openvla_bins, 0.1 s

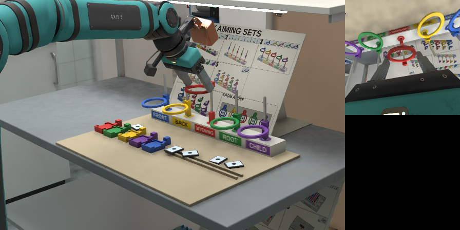R 67 -81 1507, 47 65 60, -65 -21 73, 73. Camera 545, -4 -95 -31

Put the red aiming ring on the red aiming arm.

128 137 131 128 128 128 145
